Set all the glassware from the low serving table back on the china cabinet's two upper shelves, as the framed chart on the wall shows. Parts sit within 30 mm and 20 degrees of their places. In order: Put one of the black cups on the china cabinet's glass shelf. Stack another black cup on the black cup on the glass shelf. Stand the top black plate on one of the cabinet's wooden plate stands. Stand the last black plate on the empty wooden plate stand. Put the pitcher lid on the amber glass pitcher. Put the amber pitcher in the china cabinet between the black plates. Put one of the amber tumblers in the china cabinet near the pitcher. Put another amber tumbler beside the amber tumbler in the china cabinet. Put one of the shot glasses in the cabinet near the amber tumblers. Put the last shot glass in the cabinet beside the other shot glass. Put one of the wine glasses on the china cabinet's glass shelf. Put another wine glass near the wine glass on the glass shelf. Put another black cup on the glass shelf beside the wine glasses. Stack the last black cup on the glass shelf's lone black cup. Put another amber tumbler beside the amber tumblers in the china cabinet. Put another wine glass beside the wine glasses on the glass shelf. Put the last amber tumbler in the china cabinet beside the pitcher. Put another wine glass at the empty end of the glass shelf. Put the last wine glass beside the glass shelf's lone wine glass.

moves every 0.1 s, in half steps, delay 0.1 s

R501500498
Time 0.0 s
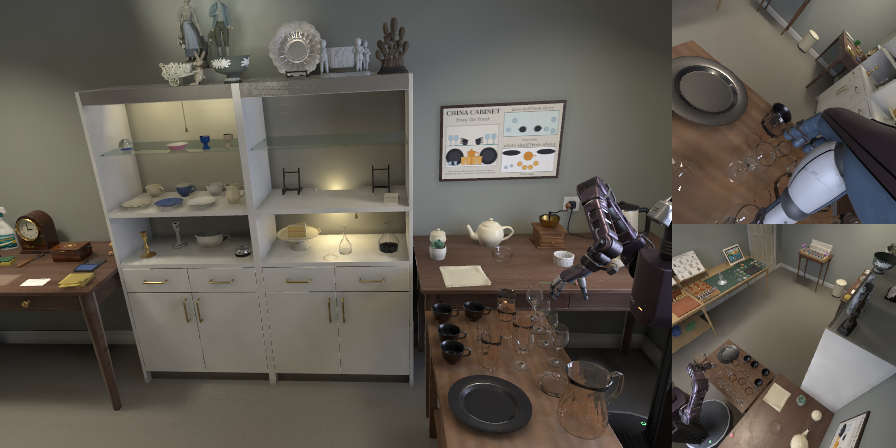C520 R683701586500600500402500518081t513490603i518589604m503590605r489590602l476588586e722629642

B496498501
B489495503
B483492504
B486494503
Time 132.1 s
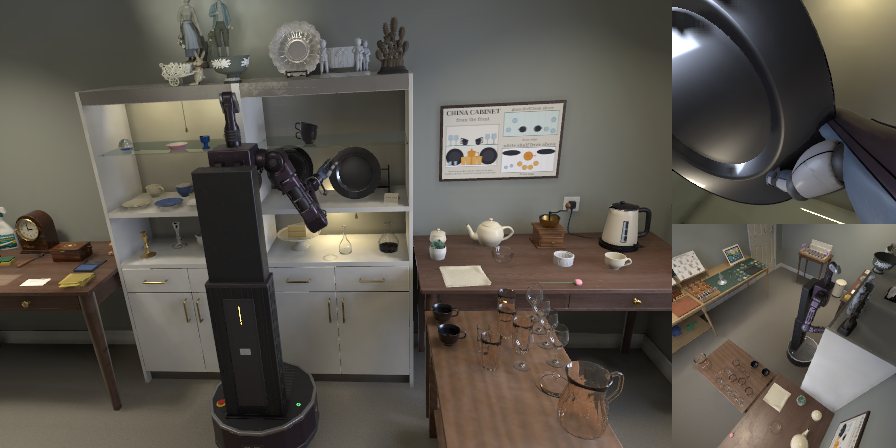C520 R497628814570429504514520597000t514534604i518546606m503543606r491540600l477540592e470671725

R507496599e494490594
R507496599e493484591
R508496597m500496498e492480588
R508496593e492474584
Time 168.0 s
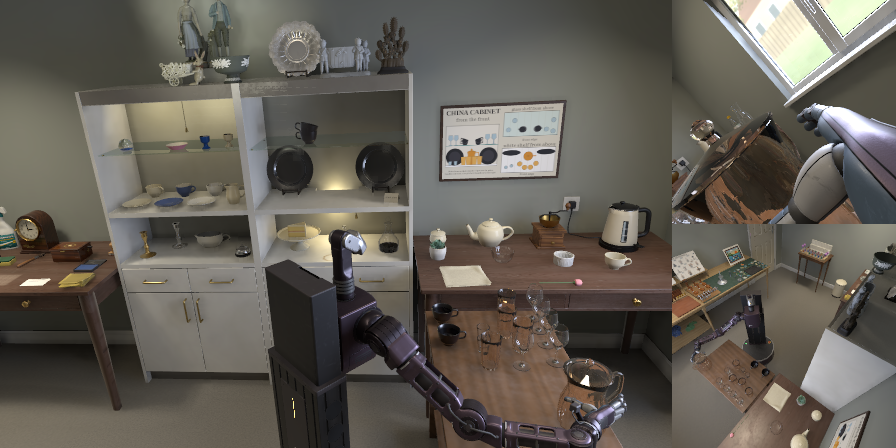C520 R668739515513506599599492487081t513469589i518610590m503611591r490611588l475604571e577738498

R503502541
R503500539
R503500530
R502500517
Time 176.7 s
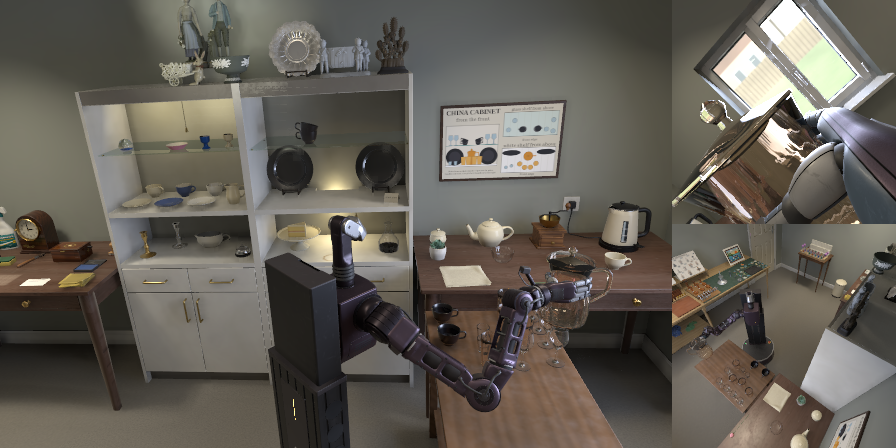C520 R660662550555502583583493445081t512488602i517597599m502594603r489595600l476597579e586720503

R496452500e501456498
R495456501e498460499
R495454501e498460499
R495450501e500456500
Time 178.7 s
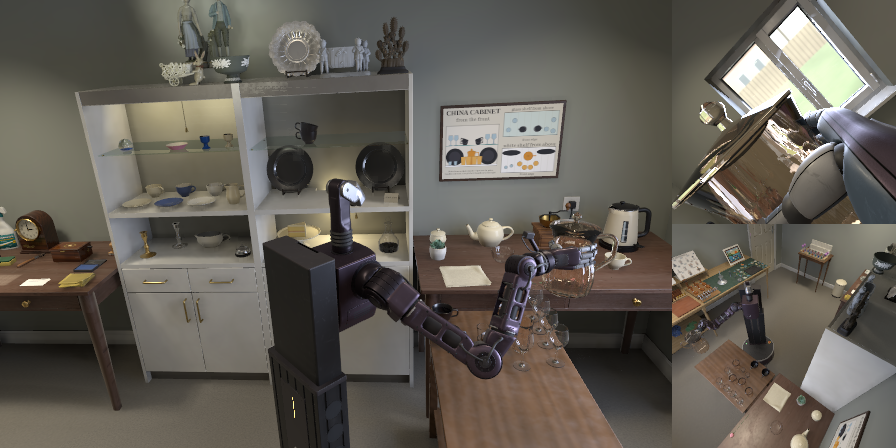C520 R660637551555502583583493445081t511488602i517597599m503594603r489595600l475598578e585694504

B501521504
B501528505
Rt505534503i502487505m502487502 B501533506
B502537507
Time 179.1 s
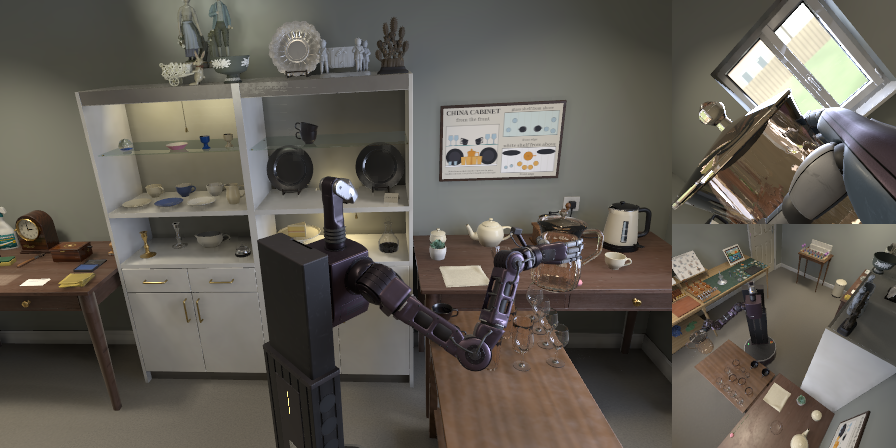C520 R654637562554502584584493446081t511489602i517597599m503594603r489595600l474599577e580694512

B502542508
B502547509
B502552510
B502556511
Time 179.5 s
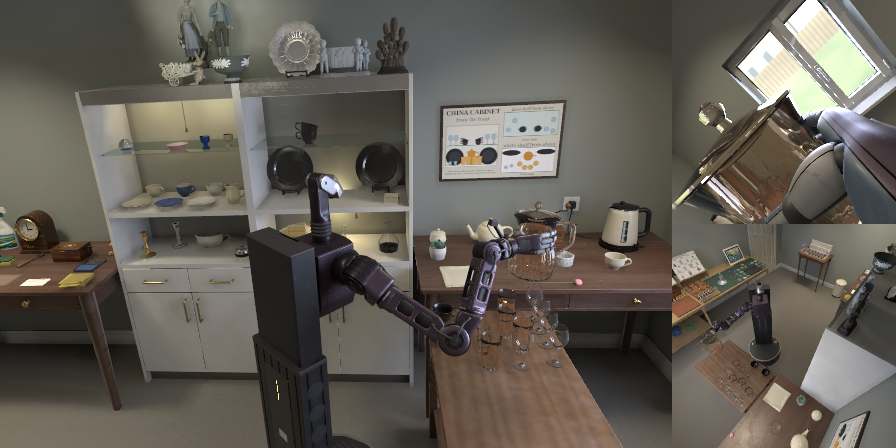C520 R643637581552502585585493448081t511488602i517597599m503594603r489595600l474599577e571694528

B502560512
B502563513
B502566513
B502568513
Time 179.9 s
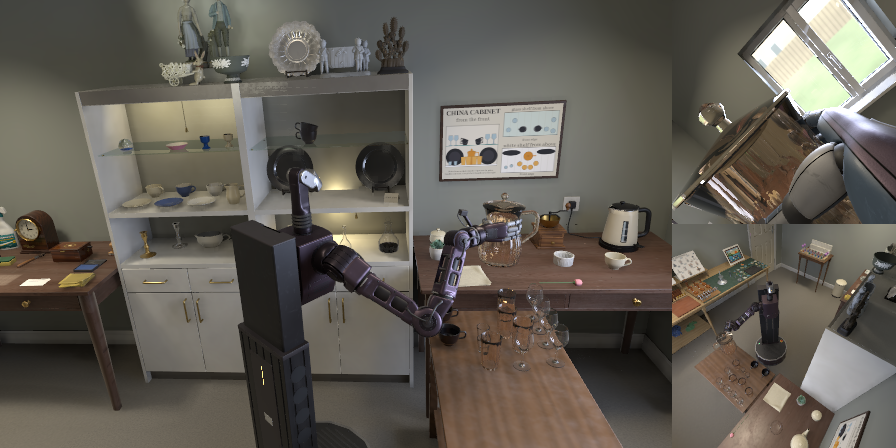C520 R626637608549502587587493451081t511488602i517597599m503594603r489595600l474599577e557694552

Rt506535503i501488504r499491503l500501499 B502571514
B502574514
B502574514
Rt504534503m503488502l502498501 B503576515
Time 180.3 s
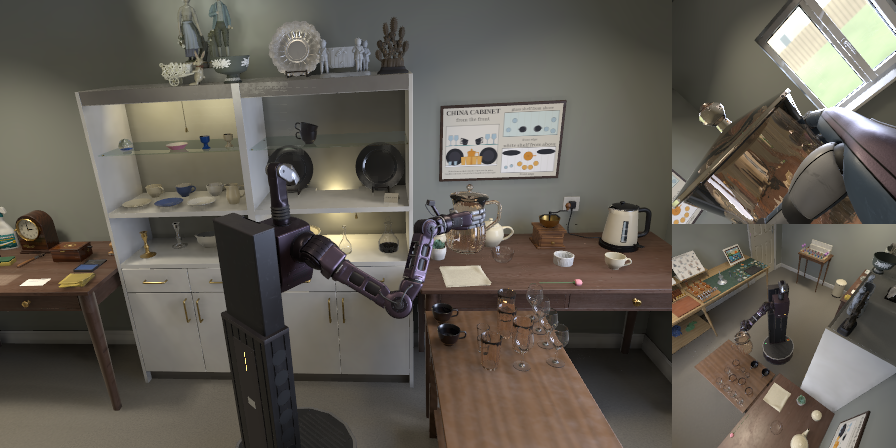C520 R606637638545502589589493455081t512488602i517597599m503594603r489594600l474600577e540694579

B503576515
B502576515
Rl500499501 B502574514
B502574514
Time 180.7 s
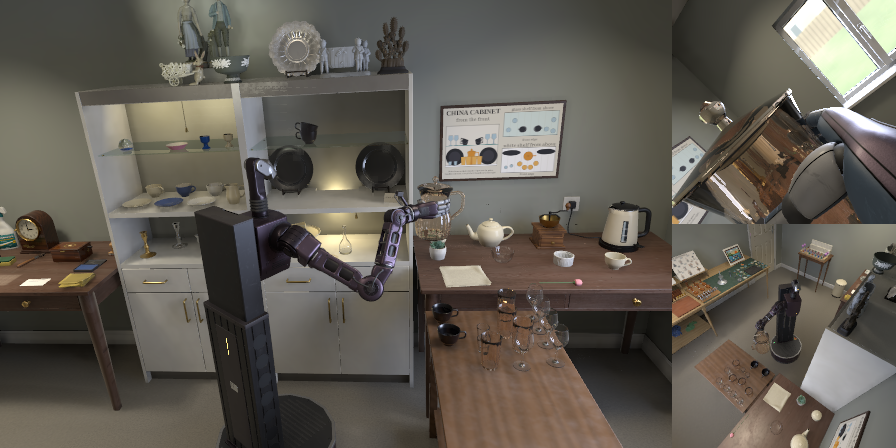C520 R583637670541502591591493459081t512488602i517597599m503594603r489594600l476597579e519694608

B503572514
Rt504535503l498500500 B502570514
B502569514
B502566513
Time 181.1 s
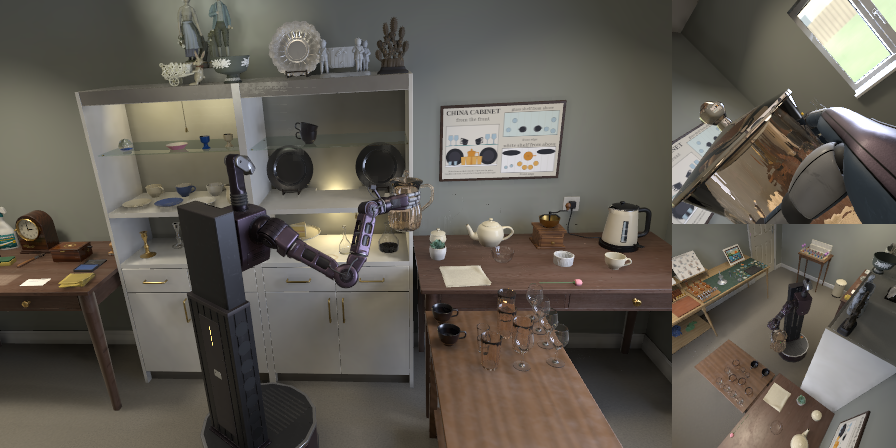C520 R561637699538502593592493463081t512488602i517597599m503594603r489594600l476597579e499694634

B503562512
B502559511
B502554510
B502550510
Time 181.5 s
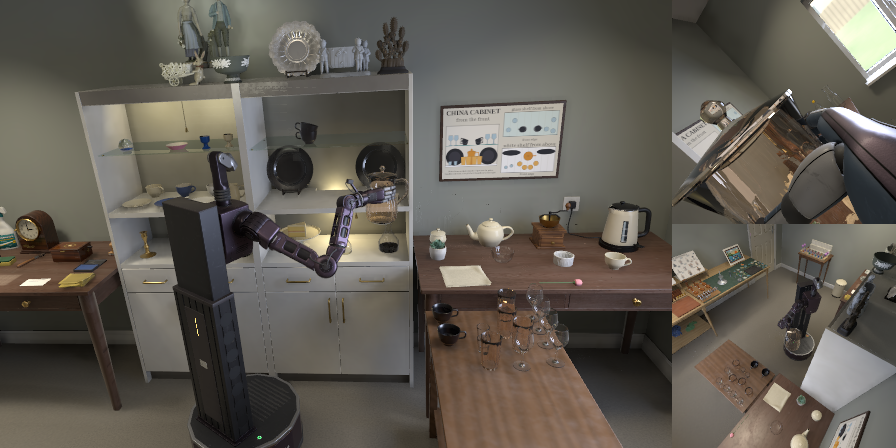C520 R540637723534502594594493466081t513488602i517597599m503594603r489594600l475597579e480694656

B502546509
Rt502535503r501491503l499500500 B501541508
B501536507
B501531506
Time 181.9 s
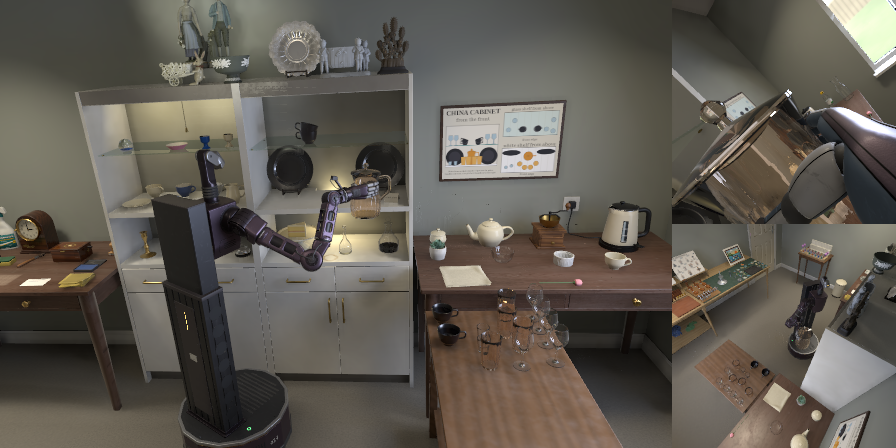C520 R525637739532502595595493468081t512488602i517597599m503594603r489594600l475597579e466694672

B501524505
B501519504
B501513503
B500507501
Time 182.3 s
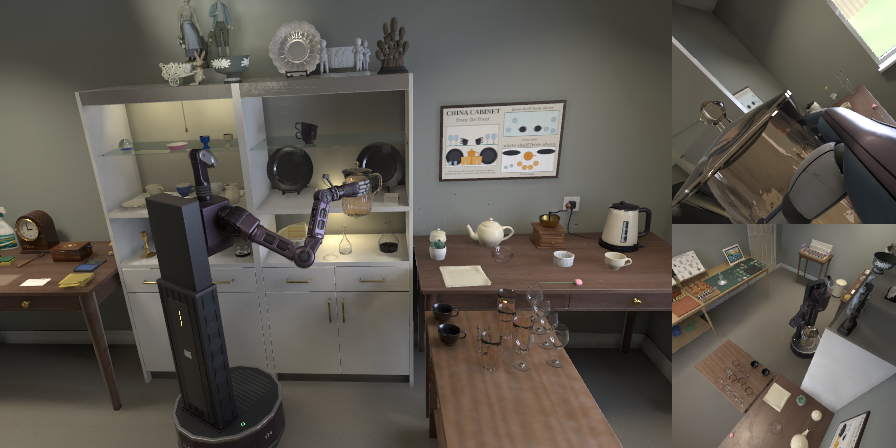C520 R517637748531502595595493470081t512488602i517597599m503594603r489594600l475597579e458694681

hold
Ri503489504l498500500
hold
hold
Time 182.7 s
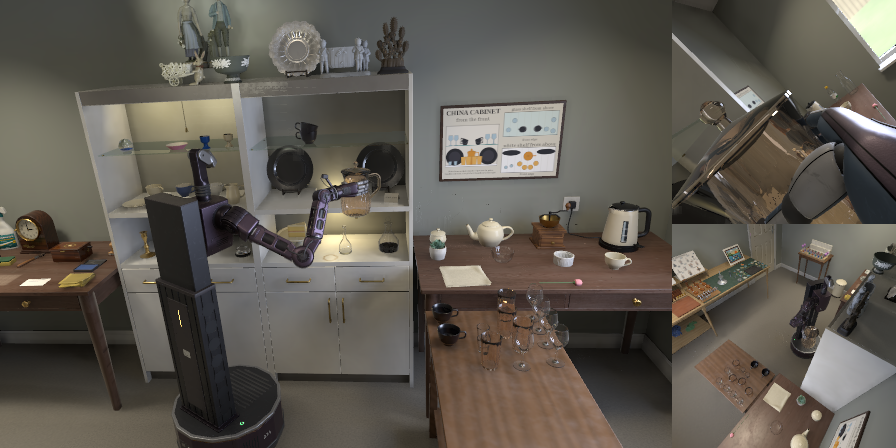C520 R516637748531502595595493470081t512488602i517597599m503594603r489594600l475597579e457694682

hold
hold
hold
R490494522
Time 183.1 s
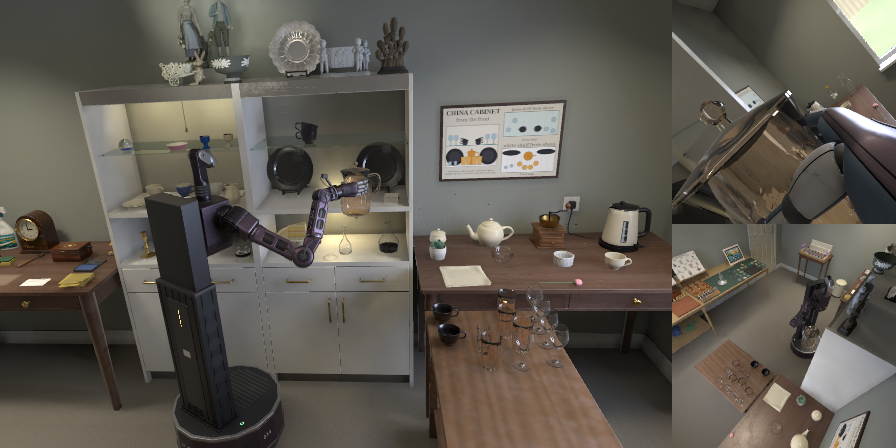C520 R516637748530502595595493470081t512488602i517597599m503594603r489594600l474597579e457694682

R484494551
R476496581t504536503l498501499
R474496596
R472496602501498498500
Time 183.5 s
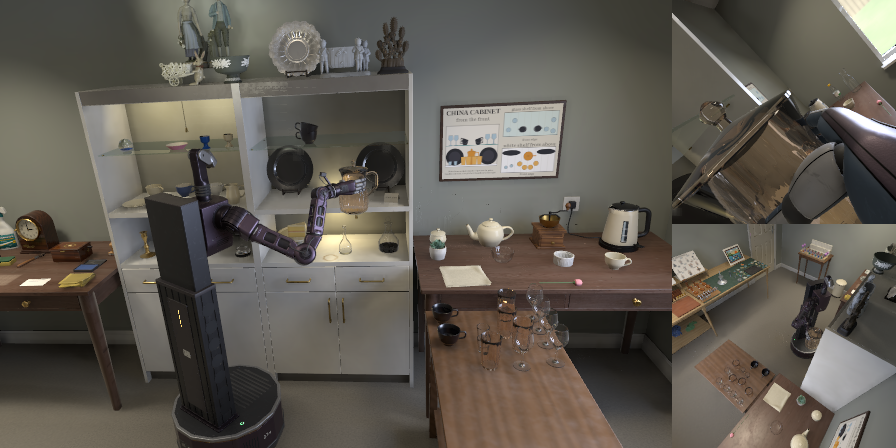C520 R513637759531502595595493470081t511488602i517597599m503594603r489594600l474597579e458694689

R471494604
R470494603
R471494601502500497500
R470494603e484492583
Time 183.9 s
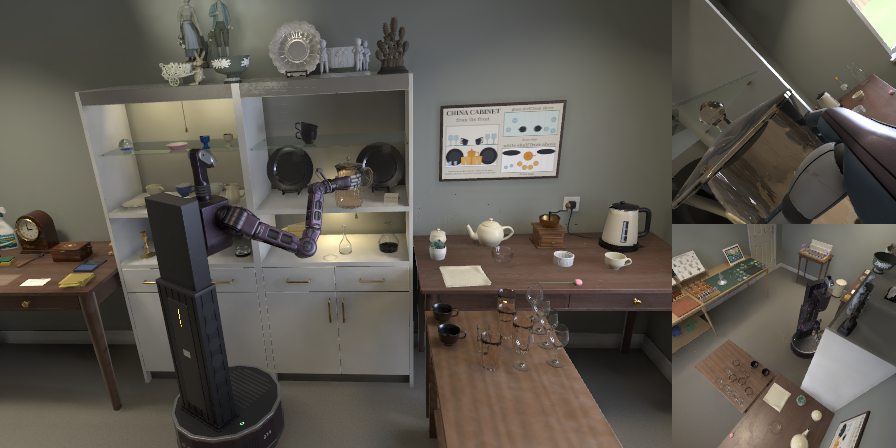C520 R509637780530502595595493470081t511488602i517597599m503594603r489594600l474598579e457694707

R470494603e481488579
R471494601e478486580
R471496601e474484580
R470496603e470480578
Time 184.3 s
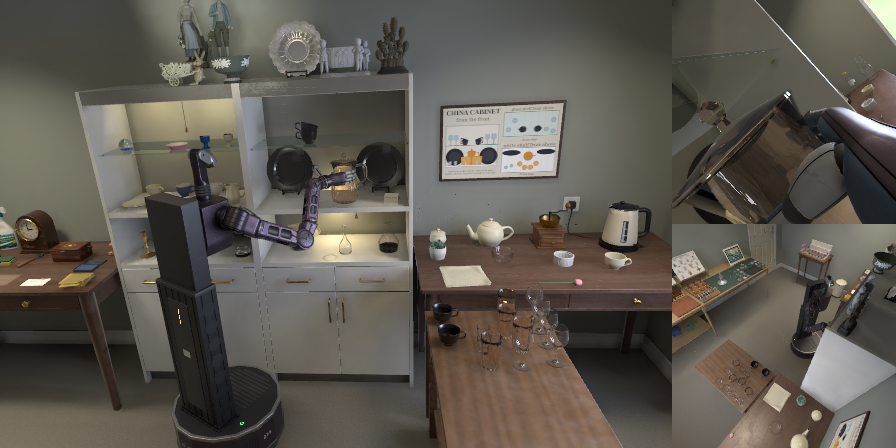C520 R504638801530501595595492470081t511488602i517597599m503594603r489594600l473598578e453692724

R470494603
R471494604501498498500
R472494602t505536503r499491503l501500500e472458563
R471496601e476450556
